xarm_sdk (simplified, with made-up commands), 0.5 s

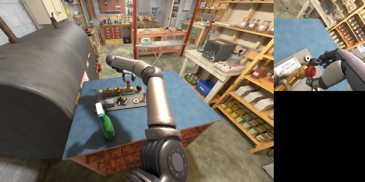R 463 -524 146, 1 0 -100, -60 -80 -1, 46, tips 12 10 105, 18 69 105, 4 69 106, -10 69 102. Base. Head -57 43. Camera 98 -70 577, 39 -61 -69, -84 -54 0
arm.set_servo_cartesian([463.2, -524.4, 146.3, -179.5, -0.2, -36.7])
arm.set_gripper_position(485)
arm.move_thumb(12.0, 10.0, 104.5)
arm.move_index(17.9, 68.6, 105.3)
arm.move_middle(3.5, 68.6, 105.7)
arm.move_ring(-10.5, 68.8, 102.2)
base.move(0.0, 0.0, 0.0)
head.move(-57.4, 43.2)

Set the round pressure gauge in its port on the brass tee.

arm.set_servo_cartesian([415.7, -567.3, 143.2, -179.5, -0.1, -16.9])
arm.set_gripper_position(487)
arm.move_index(17.7, 68.8, 105.4)
arm.move_middle(3.6, 68.8, 105.7)
arm.move_ring(-10.5, 68.2, 102.2)
base.move(0.1, 0.2, 0.0)
head.move(-57.3, 43.2)
